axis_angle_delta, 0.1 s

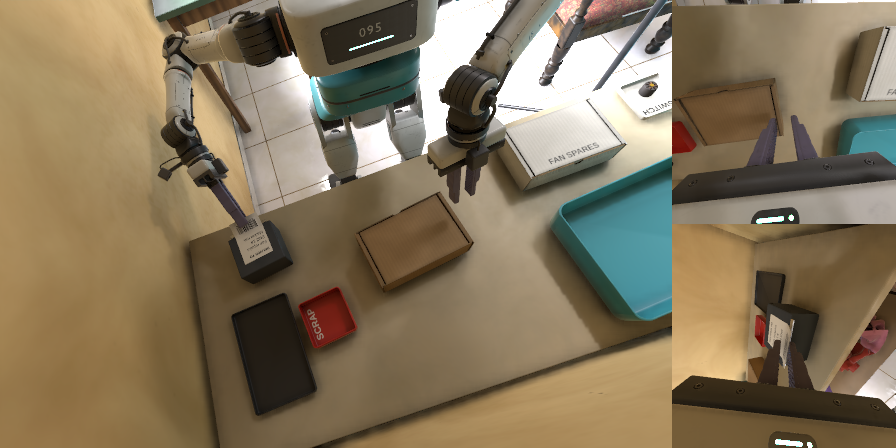R 379 -413 93, 80 29 -52, -52 -11 -85, 14. L 492 94 150, 21 4 -98, -19 98 0, 27. Base. Camera 774 -130 846, -39 -7 -92, 23 96 -17

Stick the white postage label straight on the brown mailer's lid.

right position: 0.0 0.0 0.0; gripper: 0.0
left position: 0.0 0.0 0.0
base: 0.0 0.0 0.0
